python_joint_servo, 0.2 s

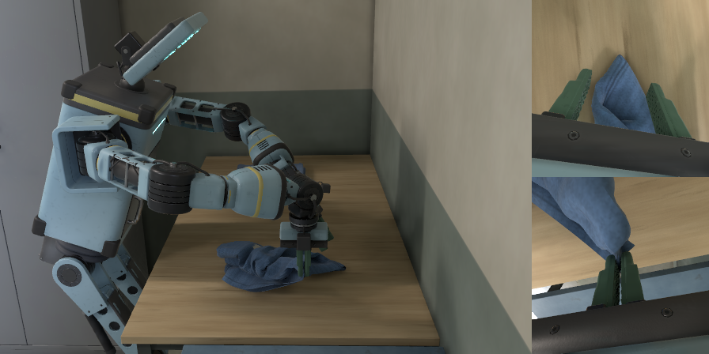R joints 111 51 -102 79 93 -80 -61, 558 -381 129, -1 0 -100, 100 -3 -1, 5. L joints 108 -13 -118 53 73 -46 -115, 627 -135 85, 53 -20 -83, -31 -95 3, 63. Torso joints 457. Base. Camera 529 -1630 831, -4 94 -34, 100 3 -3
right.servo_j([1.944, 0.895, -1.778, 1.379, 1.624, -1.390, -1.068])
right.gripper.move(0.005)
left.servo_j([1.887, -0.232, -2.056, 0.920, 1.275, -0.795, -2.013])
left.gripper.move(0.063)
torso.move(0.457)
base.move(0.000, 0.000, 0.000)

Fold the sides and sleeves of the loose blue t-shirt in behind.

right.servo_j([1.945, 0.896, -1.777, 1.381, 1.624, -1.390, -1.067])
right.gripper.move(0.000)
left.servo_j([1.873, -0.245, -2.051, 0.895, 1.264, -0.782, -2.054])
